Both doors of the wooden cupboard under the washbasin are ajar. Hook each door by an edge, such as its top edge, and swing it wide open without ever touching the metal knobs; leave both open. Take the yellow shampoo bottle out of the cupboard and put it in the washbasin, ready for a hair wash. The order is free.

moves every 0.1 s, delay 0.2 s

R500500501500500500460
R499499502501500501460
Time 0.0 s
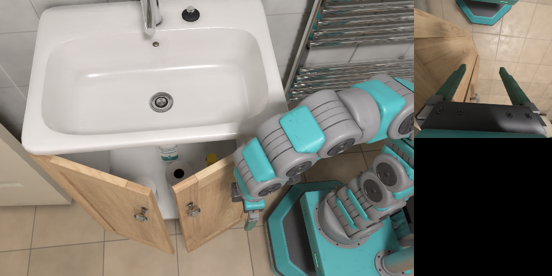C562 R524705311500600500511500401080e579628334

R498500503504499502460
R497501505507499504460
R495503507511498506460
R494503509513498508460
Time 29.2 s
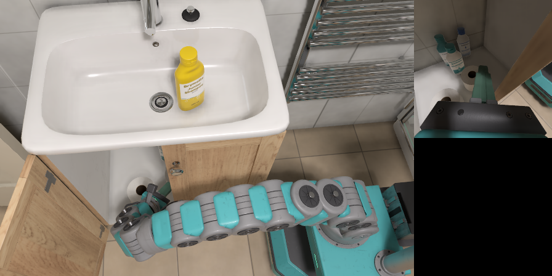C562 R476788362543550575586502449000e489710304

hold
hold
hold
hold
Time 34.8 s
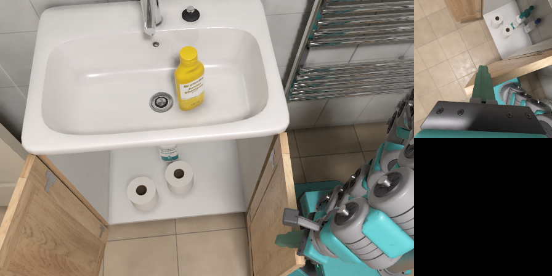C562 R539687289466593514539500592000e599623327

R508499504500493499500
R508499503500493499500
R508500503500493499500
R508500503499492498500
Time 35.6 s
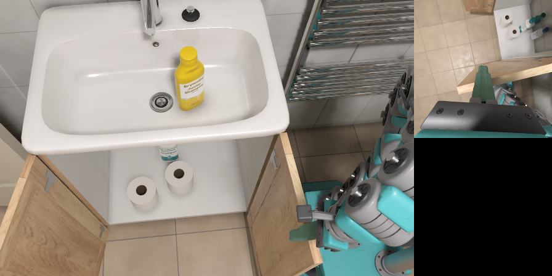C562 R546687292467594505516500599000e600625339

R503500502500497499500
hold
hold
hold
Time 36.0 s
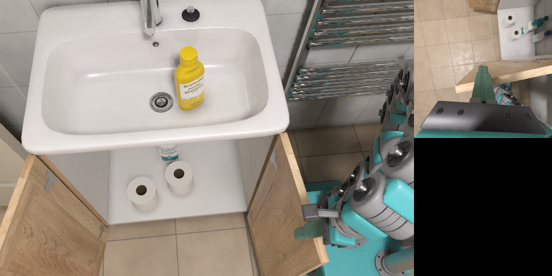C562 R549687292468595503510500599000e600626342

R495495500500500502500
R488489499500500503540
R480482499501500505540
R473476499501500507540
R468471498501500509540
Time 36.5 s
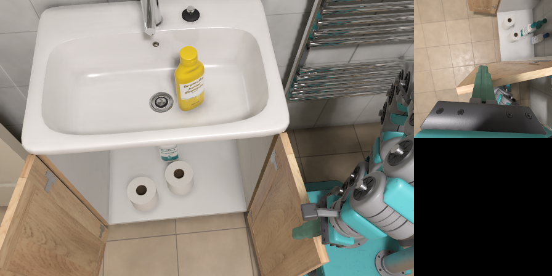C562 R546684292466594503510500599000e600625341

R466469498501500510540
R468471498501500510540
R473476499501500509540
R480482500500500507540
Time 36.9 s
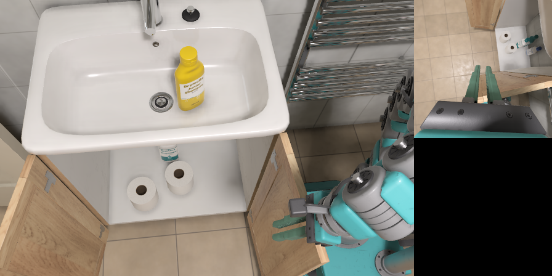C562 R533672291455589505510500599018e598622336

R487488500500500505540
R493494501500500503535
R498498501500500501500
R500499501
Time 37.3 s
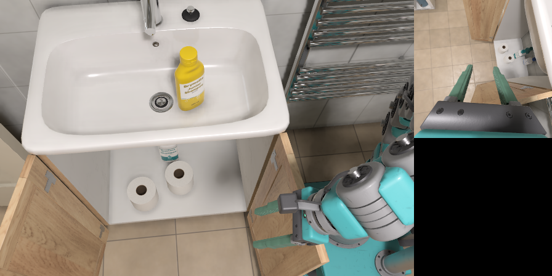C562 R524664290447584505510500599054e597621332

hold
hold
hold
hold
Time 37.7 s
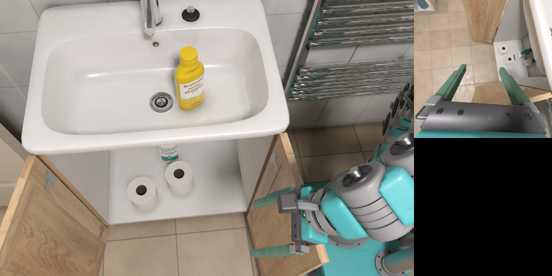C562 R523663290446584506510500599080e597621331

hold
hold
hold
hold
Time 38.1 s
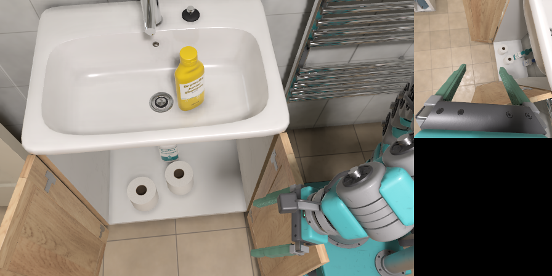C562 R523663290446584506510500599080e597621331

hold
hold
hold
hold
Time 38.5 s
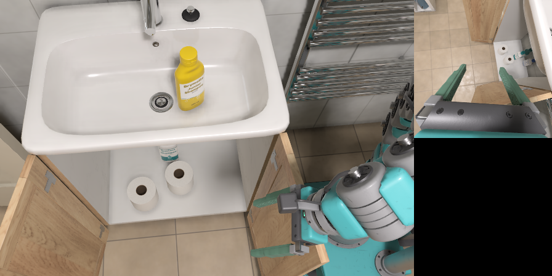C562 R523663290446584506510500599080e597621331

done
